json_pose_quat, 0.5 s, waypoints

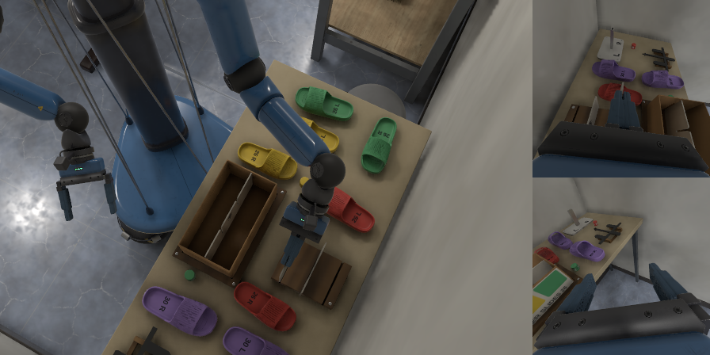R 316 -224 145, 85 -22 -47, -26 -97 0, 94. L 616 154 183, 53 -63 -56, -77 -63 -2, 2. Base. Camera 779 24 1367, -29 13 -95, 41 91 0
{"right": {"position": [0.316, -0.224, 0.145], "rotation": [0.065, 0.850, -0.112, 0.511], "gripper": 0.094}, "left": {"position": [0.616, 0.154, 0.183], "rotation": [0.193, 0.796, -0.382, 0.427], "gripper": 0.002}, "base": [0.000, 0.000, 0.000]}

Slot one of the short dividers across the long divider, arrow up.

{"left": {"position": [0.596, 0.132, 0.240], "rotation": [0.132, 0.708, -0.243, 0.650], "gripper": 0.000}}
